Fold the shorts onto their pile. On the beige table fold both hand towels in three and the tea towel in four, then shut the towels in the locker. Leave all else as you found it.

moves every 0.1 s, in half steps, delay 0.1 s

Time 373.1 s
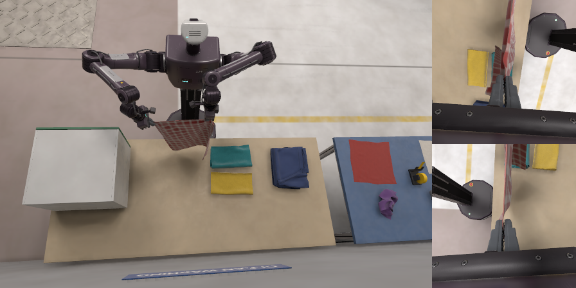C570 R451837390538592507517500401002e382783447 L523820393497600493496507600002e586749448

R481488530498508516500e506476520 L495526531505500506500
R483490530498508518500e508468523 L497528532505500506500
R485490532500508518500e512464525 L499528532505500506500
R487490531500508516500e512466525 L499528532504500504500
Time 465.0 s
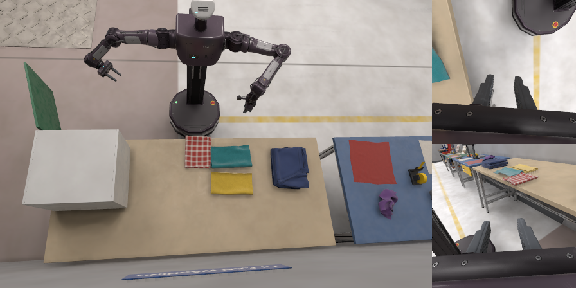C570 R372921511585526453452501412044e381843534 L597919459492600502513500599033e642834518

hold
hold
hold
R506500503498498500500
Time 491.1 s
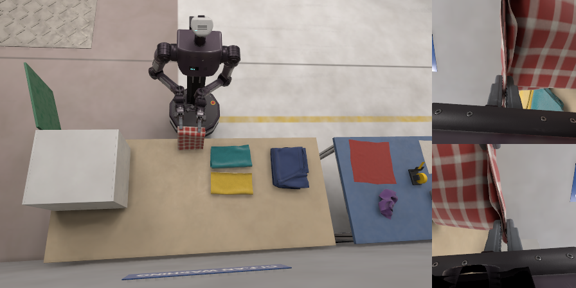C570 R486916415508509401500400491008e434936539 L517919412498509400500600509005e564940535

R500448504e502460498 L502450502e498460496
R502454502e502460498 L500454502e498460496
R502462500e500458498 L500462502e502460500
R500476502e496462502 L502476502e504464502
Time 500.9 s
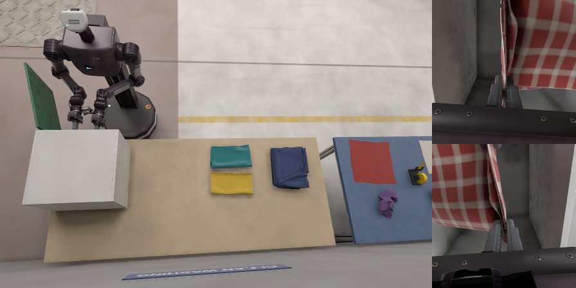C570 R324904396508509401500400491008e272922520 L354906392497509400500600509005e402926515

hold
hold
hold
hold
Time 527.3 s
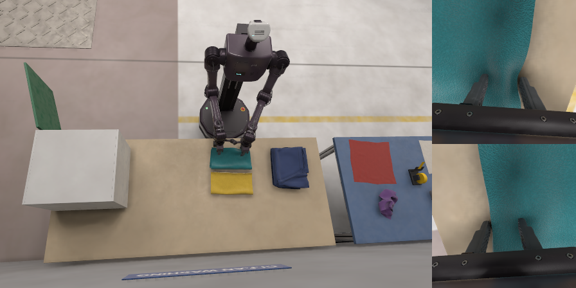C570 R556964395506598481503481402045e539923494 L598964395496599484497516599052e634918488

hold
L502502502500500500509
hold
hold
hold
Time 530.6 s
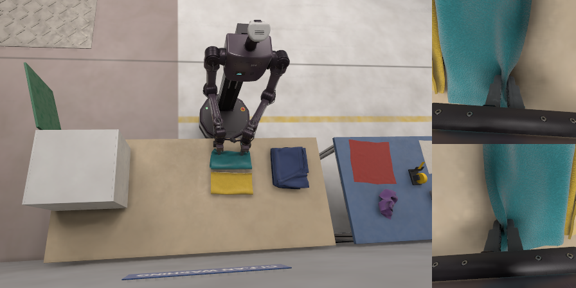C570 R556964390507592462503462407008e536924499 L598964390496593462497538593009e642921491

hold
R500490502494500501500 L502490502494500499500
R500478500488500501500 L502476500486500499500
R498470500484502500500 L502468498482500500500
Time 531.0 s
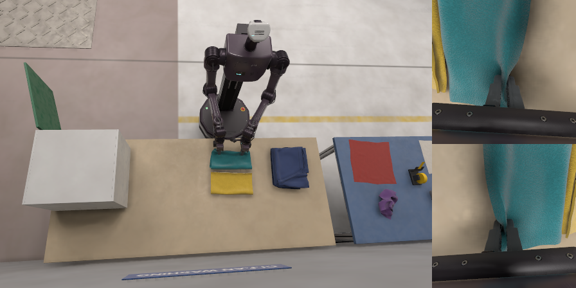C570 R556963390507591459503459409008e536925500 L598963390496591460497540592009e643921491

R498466500480502500500e494502521 L502466498480500500500
R500466496478500500500e492502521 L502466496478500500500
R501468492476500500500e486502517 L501468494476500500500
R501468488476500500500 L501470490476500498500
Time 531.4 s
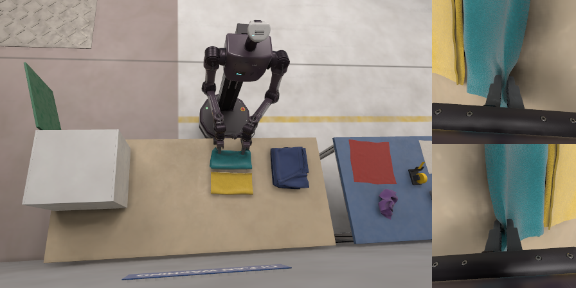C570 R556956389507584446502446416007e534925505 L598956389496584446497553584008e650921492

R501470488478500500500 L501474488478500498500
R501482494486500499500 L501482492486500499500
L502492500494500501500
R498498500498500500500
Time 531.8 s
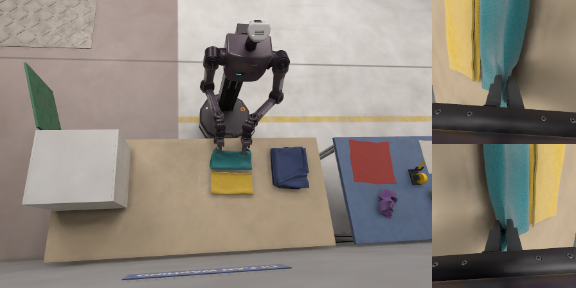C570 R556951387507577436502436423007e530926509 L598951387497577436498564577008e658919491

L500500502
hold
hold
hold
R500476496486500499500 L502474496486500499500
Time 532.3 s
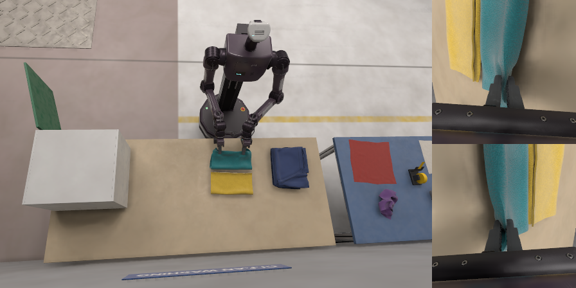C570 R556951387507577436502436423007e530926509 L598952387497577436498564577008e658919491

R501454492472500501500 L501452490472500501500
R501446494468500501500 L501446492466500499500
R500446498468500499500 L500446498468500499500
R500444502470500499500e486500523 L500444504470500499500
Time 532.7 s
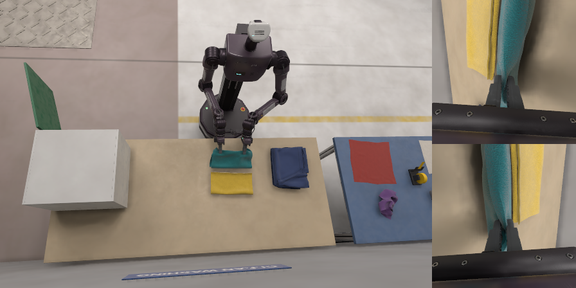C570 R556944385507566425502425434007e526926512 L598944385497566425498575566008e666916487

R501444506472500499500 L501442508472500499500
R499440512472500501500 L501442514472500499500
R500440520474500500500 L500440522474500500500
R498446526474500498500 L499446528474498500500
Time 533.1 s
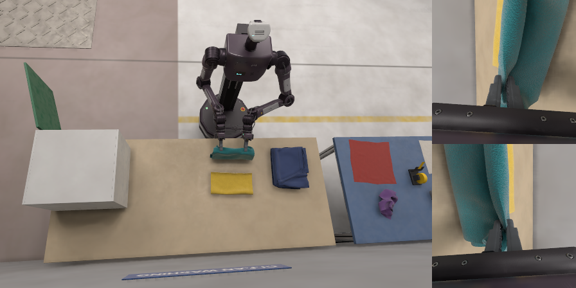C570 R556931386508548413502412452007e522926517 L598931386497548412499588548008e674909481

R499452530474500498500 L499452532474498498500
R499460536476500500500 L499460536476500498500e491496487
R498464544476500500500 L500464542476500500500e485516509
R499470552476500500500 L501470554476498500500e479532532
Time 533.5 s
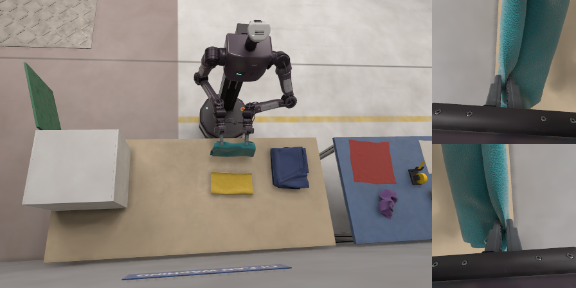C570 R556921393509531405501405469007e518924526 L598921393497532405500595532008e675905476

R499476556478502500500 L501476558478498500500e480540544
R500486538 L502486538486498499500e487528531
R501496512496500500500
hold
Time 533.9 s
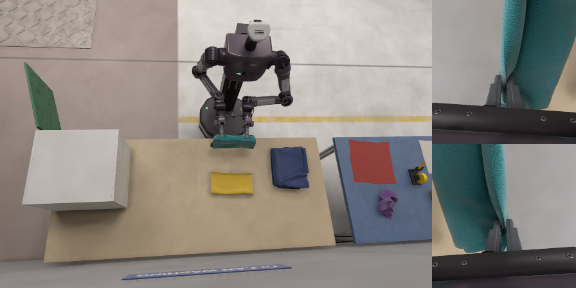C570 R555916403508518402501402482007e515922537 L598916404498518402500598518008e671912483

R500502498
hold
hold
R501496506 L501496506
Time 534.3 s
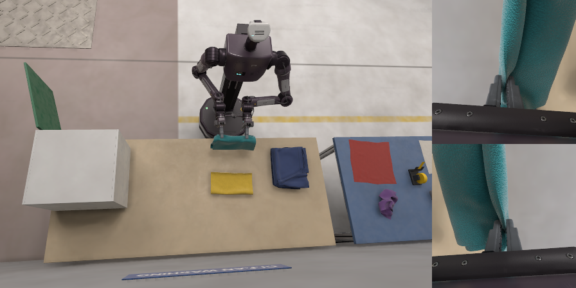C570 R555916402508518402501402482007e514922537 L598916403498518402500598518008e671912483

R501498506 L501498506
hold
hold
L500498502
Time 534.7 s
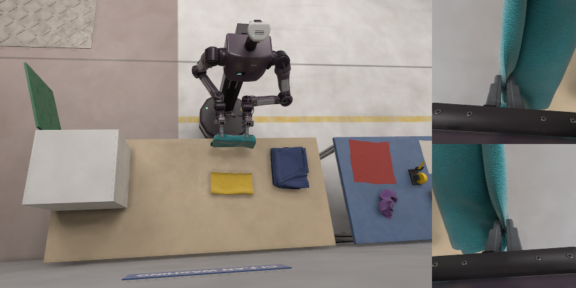C570 R555916403509518402501402482007e514921537 L598916404498518402500598518008e671912483

L500498502498500500500
hold
L500498504
hold
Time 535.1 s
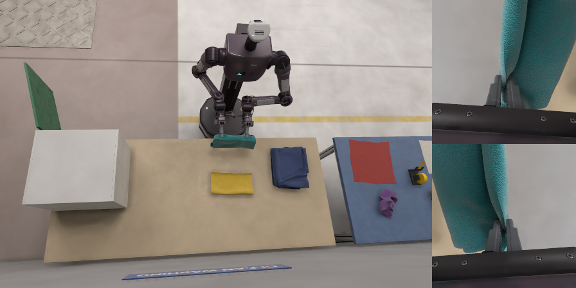C570 R555916403508518402501402482007e514921537 L598916403498518402500598518008e671912483

B500498500
B499493500
B499488500
R496498504498500498500 B498484500
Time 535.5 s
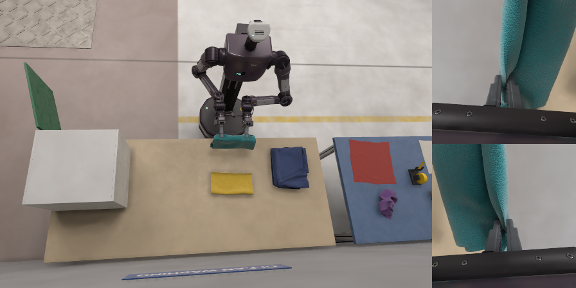C570 R555916403508518402501402482007e513921537 L597916404498518402499598518008e670912483

B498480501
B498475501
B498471501
B497467501
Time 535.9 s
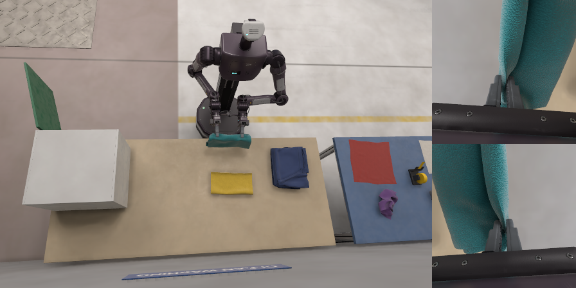C570 R546916404509517402500401483007e504921538 L589916405498518402499598518008e661912484

B496463501
B496460500
B496456500
B495453501
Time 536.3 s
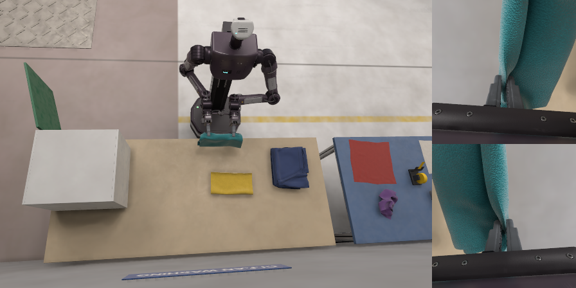C570 R531916405509517402500402483007e488921539 L573916406498518402499598518008e645912485

B495450502
B495447501
B495444501
B494441501
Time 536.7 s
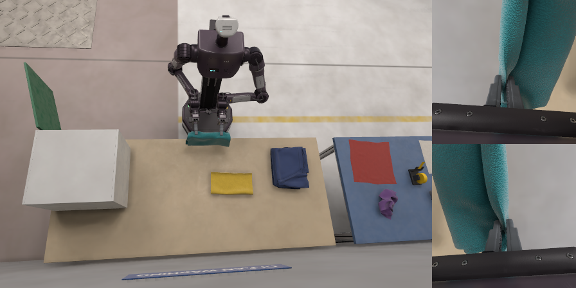C570 R509916406509517402500402483007e466921540 L551916407499518402499598518008e624912487

B494439502
B494437502
B494435501
B494434501
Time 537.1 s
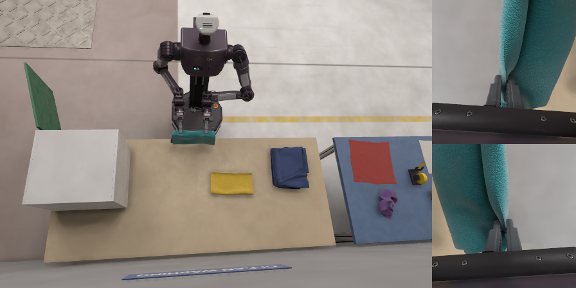C570 R483916408510517402500402483007e440921542 L525916409499518402499598518008e597912489

B494433502
B494431502
B493430501
R498498502 B493431501
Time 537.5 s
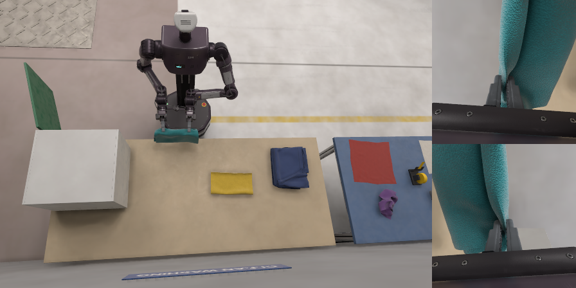C570 R454916410510517402501402483007e410921543 L496916411500518402499598518008e568912492

B493431502
L502498502 B493430502
B493430502
B494432501
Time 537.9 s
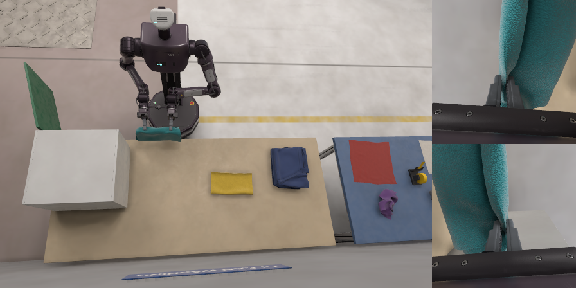C570 R423916411511517402501402483007e379921545 L466916413500518402499598518008e537912494

B494433501
B494434502
B494435502
B494437501
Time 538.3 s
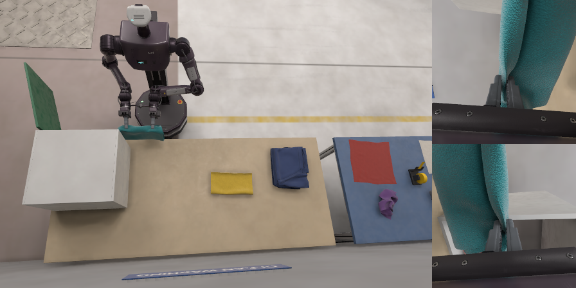C570 R394916413511517402501402483007e349921546 L436916414501518402499598518008e507912496

B494439501
B494442501
R502498502 B495445501
B495447501
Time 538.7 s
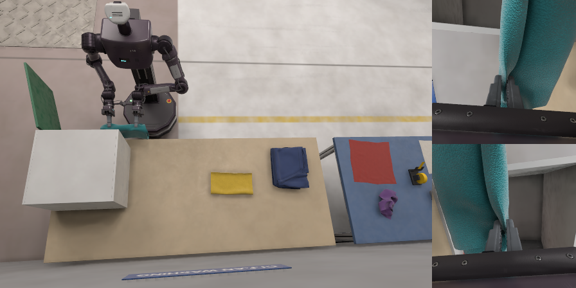C570 R367916414512517402501402483007e322921547 L409916416501518402499598518008e481912497

B495450502
B496453502
B496457501
B496460500
